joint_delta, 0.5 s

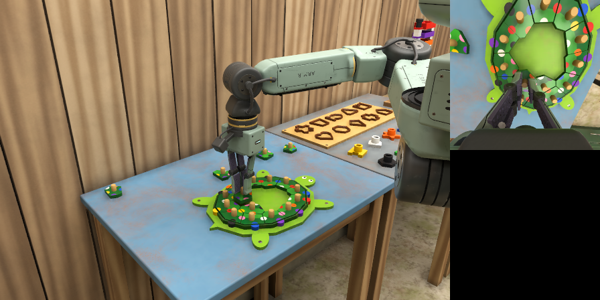R joints 57 102 -85 125 -77 87 -29, 614 43 56, 0 0 -100, -99 -12 0, 11. Torso joints 574. Base. Camera 28 551 497, 72 -56 -41, -63 -78 -3

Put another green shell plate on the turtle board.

R498493484501485491505497 B500500500
